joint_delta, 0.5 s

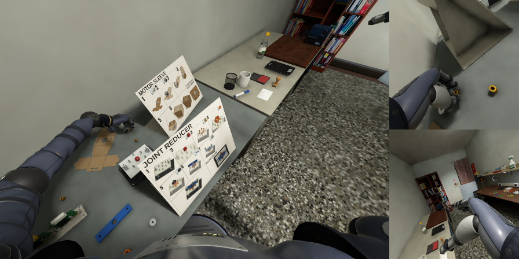R joints 47 87 -6 131 35 -93 119, 470 -467 584, 91 -5 -40, 8 -95 31, 96, tips 15 -12 123, 21 106 124, 4 106 125, -13 107 122, -28 104 102. L joints 45 42 -50 56 88 -43 -44, 653 341 17, 7 -4 -100, -82 57 -8, 5, tips 15 -35 124, 24 -56 126, 6 -55 126, -10 -40 63, -21 -40 57. Torso joints 671. Base. Camera 125 -5 654, 62 -4 -79, -6 -100 0

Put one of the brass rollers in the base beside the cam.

R498503502501502501503500 L488549502595475506586495t500493498i499506498m500504498r500500495l501499497 B500500500
